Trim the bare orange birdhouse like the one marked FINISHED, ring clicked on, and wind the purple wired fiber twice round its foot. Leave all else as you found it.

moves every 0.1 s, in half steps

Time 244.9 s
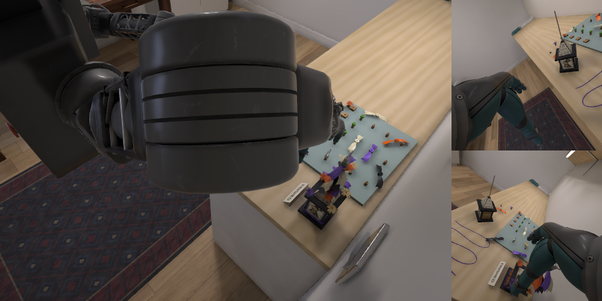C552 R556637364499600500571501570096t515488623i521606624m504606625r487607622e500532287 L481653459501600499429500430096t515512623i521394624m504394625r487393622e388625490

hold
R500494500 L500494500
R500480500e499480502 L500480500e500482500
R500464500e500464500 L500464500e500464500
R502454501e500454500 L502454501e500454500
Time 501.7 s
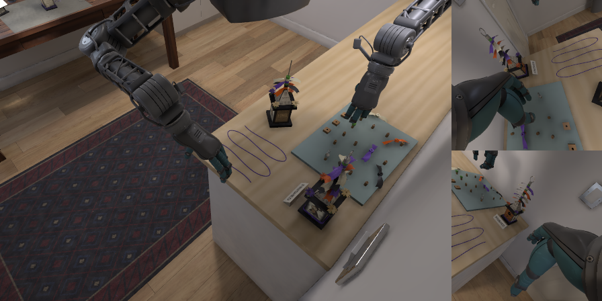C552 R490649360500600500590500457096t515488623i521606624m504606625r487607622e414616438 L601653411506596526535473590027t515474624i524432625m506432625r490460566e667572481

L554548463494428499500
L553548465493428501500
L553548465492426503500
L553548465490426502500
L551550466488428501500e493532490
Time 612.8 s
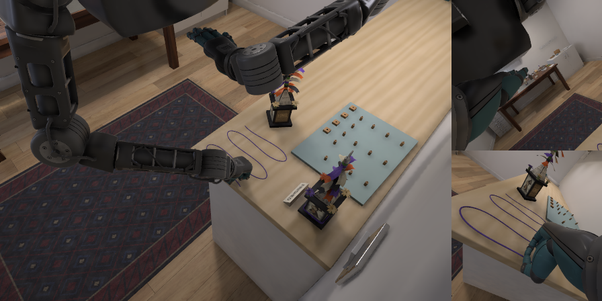C552 R510701380500600500577500564000t517537607i520548607m507545563r490543556e410620355 L496608402475588540547547426029t555396574i526357597m504347602r483355597e581565420

R451504462500518500500e446486502
R451502462500518500500
R450502464500518500500
R450504464499518502500
R453504463499516502500
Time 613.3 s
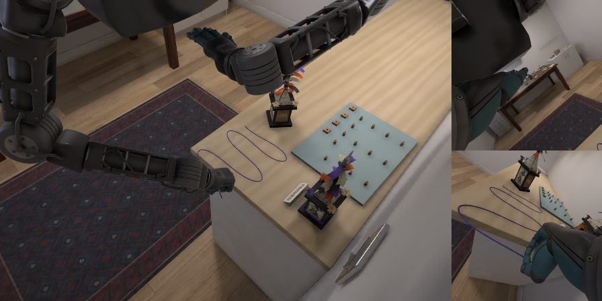C552 R497701370500600500587500550000t517537606i520548607m507545563r490543556e396615354 L496608402475588540547547426029t555396574i526357597m504347602r483355597e581565420

R461502469500514500500
R469502477500512500500
R479502484500508500500
R487502490500504500500
hold
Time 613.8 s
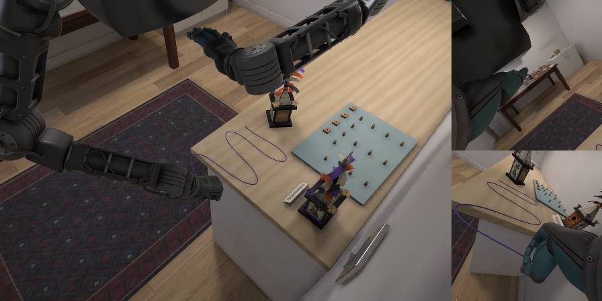C552 R489702364500600500591500542000t517537606i520548607m507545563r490543556e389612353 L496608402475588540547547426029t555396574i526357597m504347602r483355597e581565420

hold
hold
hold
R505502504
R514504508500496500500
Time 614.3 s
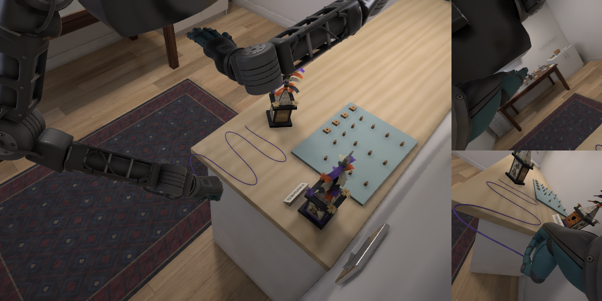C552 R490702365500600500591500542000t517537606i520548607m507545563r490543556e390612353 L496608402475588540547547425029t555396574i526357597m504347602r483355597e581565419

R524506515498492499500
R531510519498490499500
R528514520
R521518516500496500500
R512516512
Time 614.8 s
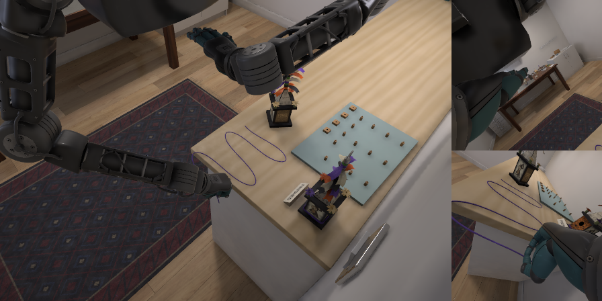C552 R496706369500600499588500547000t517537606i520548607m507545563r490543556e396616355 L496608402475588540547547426029t555396574i526357597m504347602r483355597e581565419

R506510505
hold
R500502500
hold
R500500500
hold
Rt501506497i501497497m500500502r500499502
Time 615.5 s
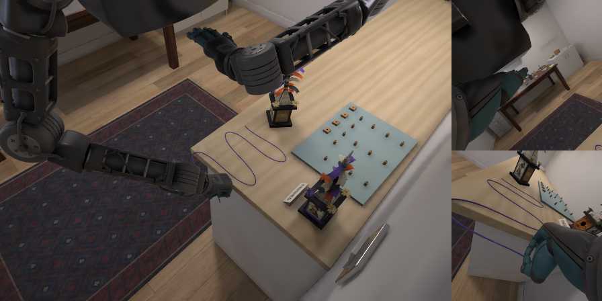C552 R497707370500600499588500547000t517537606i520548607m507545563r490543556e398616355 L496608402475588540547547426029t555396574i526357597m504347602r483355597e581565419

Rt500499499i499508500m500499507r500498506
Rt500493502i498515501m500499506r500498506
Rt500492501i498515502m500499508r500499506
Ri498509501m500500502r500499505
Rm500500504
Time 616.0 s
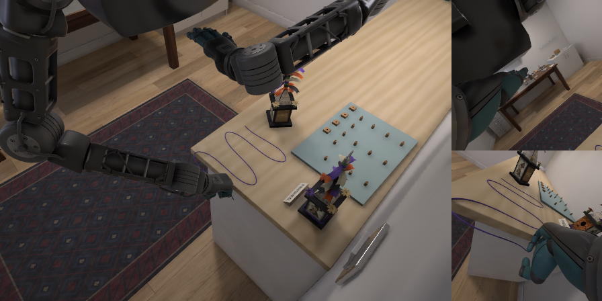C552 R497707370500600499588500547007t518531607i518563608m507543572r490540564e398616355 L496608402475588540547547426029t555396574i526357597m504347602r483355597e581565420

hold
Rt500499500
hold
hold
hold
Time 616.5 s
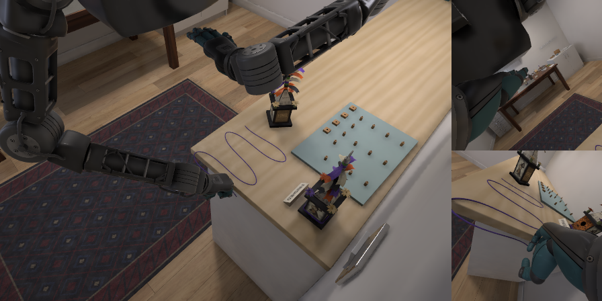C552 R497707370500600499588500547009t518530606i518564608m507544574r490540566e398616355 L496608402475588540547547426029t555396574i526357597m504347602r483355597e581565420

hold
hold
hold
hold
hold
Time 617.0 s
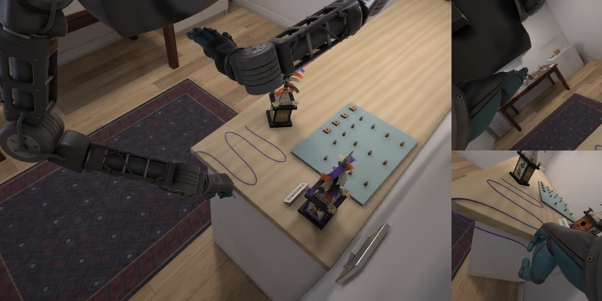C552 R497707370500600499588500547009t518530606i518564608m507544574r490540566e398616355 L496608402475588540547547426029t555396574i526357597m504347602r483355597e581565419

hold
hold
hold
hold
hold
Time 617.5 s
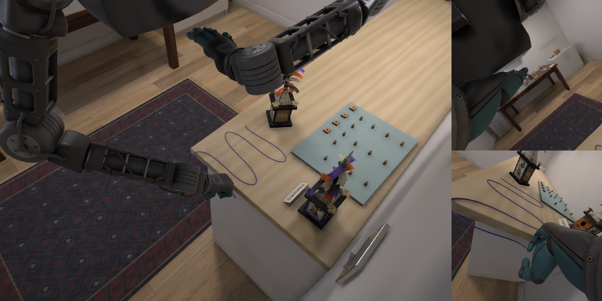C552 R497707370500600499588500547009t518530606i518564608m507544574r490540566e398616355 L496608402475588540547547426029t555396574i526357597m504347602r483355597e581565419

B500493500
B501481500
B501467500
B500454500
B500445500
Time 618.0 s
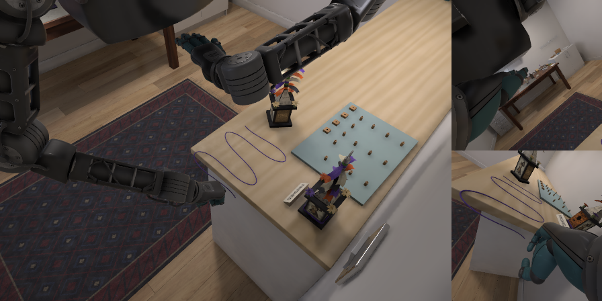C552 R488707361500600499588500547009t518530606i518564608m507544574r490540566e389616346 L488608393475588540547547426029t555396574i526357597m504347602r483355597e572565411

B501440500
B501439500
B501441500
B501448500
B500459500
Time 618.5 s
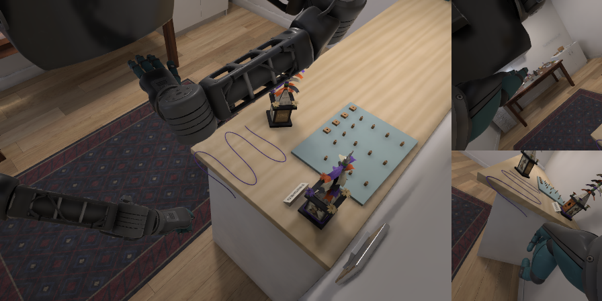C552 R465707338500600499588500547009t518530606i518564608m507544574r490540566e367616324 L465608370475588540547547425029t555396574i526357597m504347602r483355597e550565388

B500472500
B500487500
hold
hold
hold
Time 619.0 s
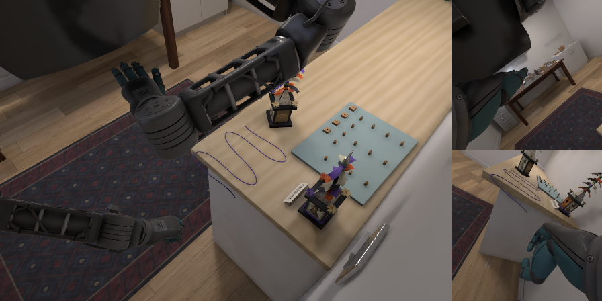C552 R461707334500600500588500547009t518530606i518564608m507544574r490540566e361616319 L460608366475588540547547426029t555396574i526357597m504347602r483355597e545565383

hold
hold
hold
hold
hold
Lt506503502i499502503m500503503
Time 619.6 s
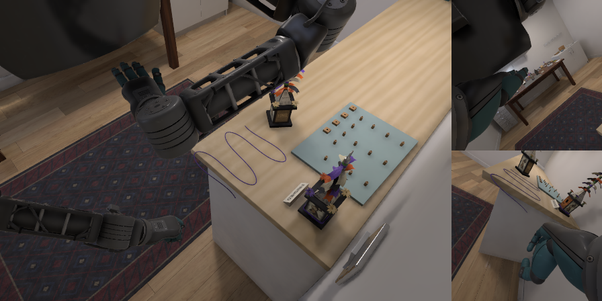C552 R461707334500600499588500547009t518530606i518564608m507544574r490540566e361616319 L460608366475588540547547425029t555396574i526357597m504347602r483355597e545565383

Lt521524515i495512512m499525517r500512511
Lt519554534i491524520m500578518r502556523
Lt493581546i491533523m501602482r506595499
Lt448592537i494527516m503580455r507589459
Lt442569519
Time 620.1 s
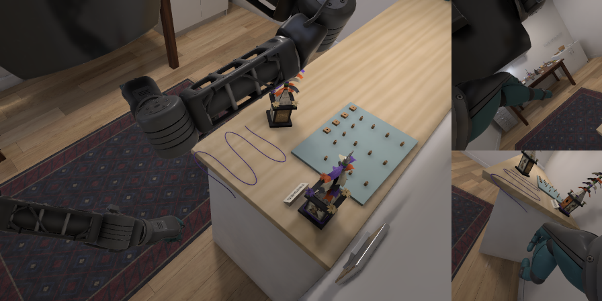C552 R461707334500600499588500547009t518530606i518564608m507544574r490540566e361616319 L460608366475588540547547425039t560473621i517388621m505450596r488448602e545565383

Lt461539502
Lt486516497m500501494
Lt493505498r500500495
Lr500499496
L499506497499498497500
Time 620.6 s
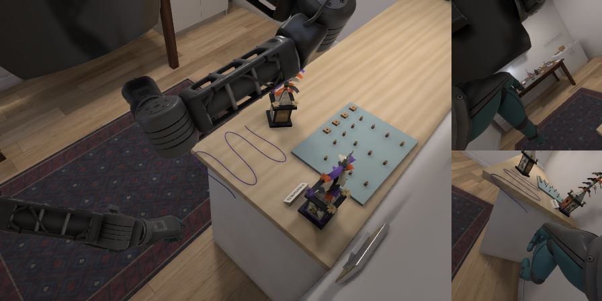C552 R461707334500600499588500547009t518530606i518564608m507544574r490540566e361616319 L460608366475588540547547426071t517512623i516394624m506456575r490460567e545565383

L498514495497496497500e498518505
L497522492496494494500e496528509
L497528492495492491500e495534511
L497536488492488488500e492540514
L494544484491484485500e489550519
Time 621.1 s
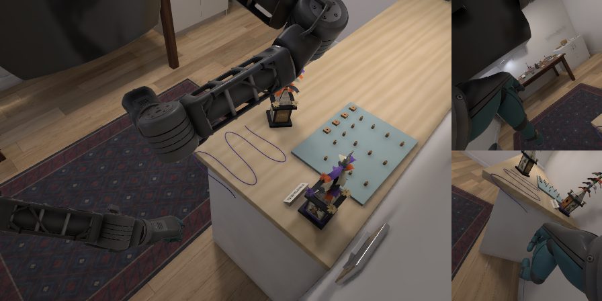C552 R461707334500600499588500547009t518530606i518564608m507544574r490540566e361616319 L459615363479591535555540427072t515512623i516394624m506456575r490460566e544572386

L493550481490482484500e486556522
L494556480490478482500e481564527
L495562478491472481500e478568534
L496566476493466477500e474568539
L497572477494462475500e469570545
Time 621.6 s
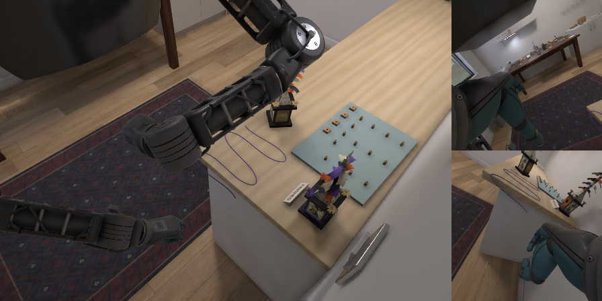C552 R461707334500600499588500547009t518530606i518564608m507544574r490540566e361616319 L458631357489596524577524441072t515512623i516394624m506456575r490460566e538589393

L498576479495460473500e464570550
L503578484497456472500e460568554
L508580488500452471500e457564560
L511584494501448470500e453560564
L514586502503448469500e450556567
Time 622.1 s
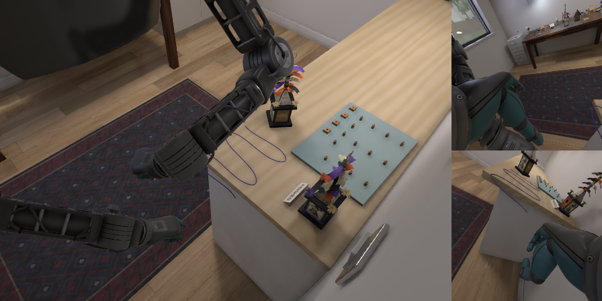C552 R461707334500600499588500547009t518530606i518564608m507544574r490540566e361616319 L461652353505597523598501478072t515512623i516394624m506456575r490460566e527607408

L519584511506448468500e447550568
L521584521509448467500e447542568
L523582530510450467500e449536569
L524578539512454468500e450528567
L525572547512456468500e450522565
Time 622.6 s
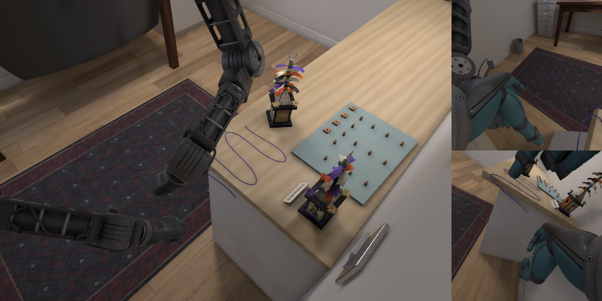C552 R461707334500600499588500547009t518530606i518564608m507544574r490540566e361616319 L467674361519591538593471522072t515512623i516394624m506456575r490460566e513618426

L523564550511460470500e452516562
L522558552512464473500e457512555
L522550554512470475500e462508549
L519542550511474476500e467504544
L514534546509478480500e472502538
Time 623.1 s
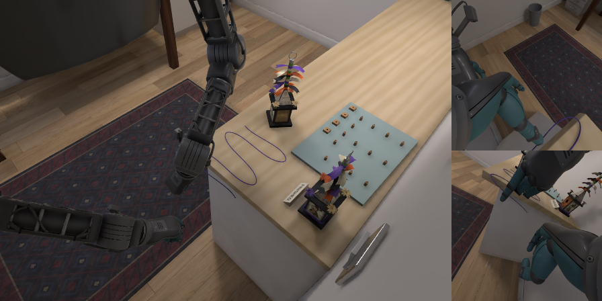C552 R461707334500600499588500547009t518530606i518564608m507544574r490540566e361616319 L474689375525580555572447545072t515512623i516394624m506456575r490460566e502620441

L512528536506484483500e478500529
L509520528504488486500e484498521
L505510518504492491500e488498512
L502504510e493500506
hold
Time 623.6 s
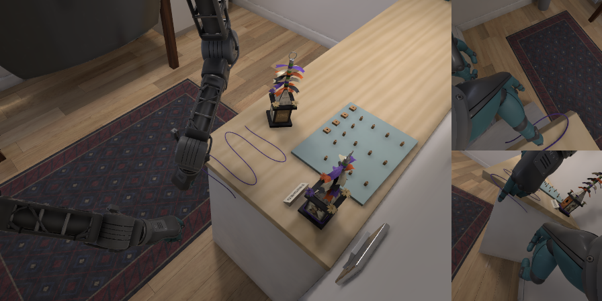C552 R461707334500600499588500547009t518530606i518564608m507544574r490540566e361616319 L476693382527574561561438549072t515512623i516394624m506456575r490460566e498620446

hold
L501500498
hold
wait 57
L503504503t499485502i499510502
L507510510t499483499i499511501
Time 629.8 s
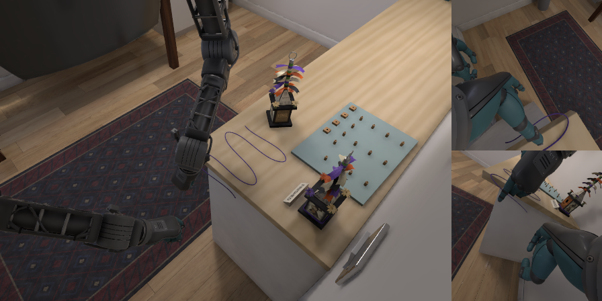C552 R461707334500600499588500547009t518530606i518564608m507544574r490540566e361616319 L476693383527574561561438549068t515510623i515397624m506456575r490460566e498620446

L511518518t500484497i500512501
L513524524t500489491i500511493
L516528527t501488484i500512487
L517528525t501490486i501513483
L513520519t501489491i501510488
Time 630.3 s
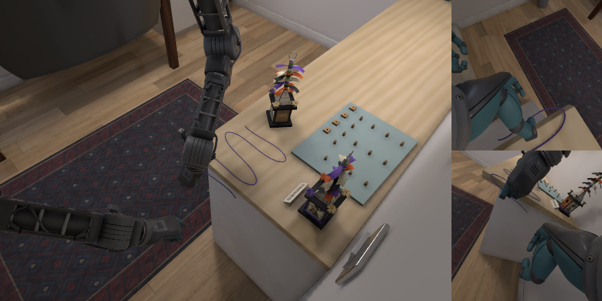C552 R461707334500600499588500547009t518530606i518564608m507544574r490540566e361616319 L480700388527574561561438549032t516485610i515419613m506456575r490460566e500619450

L508512512t501490496i502510494
L502506505t500498499i500501498
Lt500495498i501506498m500500498r500500498
L500500500t500499500i500504500m500500499r500500499
hold
